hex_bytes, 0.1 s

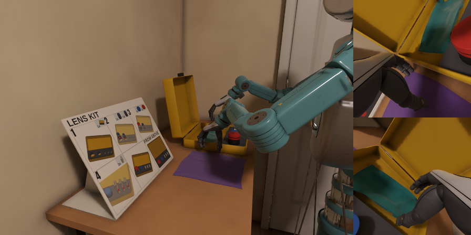R 240 294 1153, 1 100 3, -95 0 32, 72, tips 15 3 125, 21 90 126, 4 90 125. L 153 366 914, -4 100 -3, 68 0 -73, 72, tips 15 -3 124, 21 -90 125, 4 -91 125. Base. Camera 407, 0 24 97, 100 0 0

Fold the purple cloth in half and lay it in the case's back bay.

80080080080080080041E8008008008008008008008008008008008008008008004078008008008008008008008008007F983983B
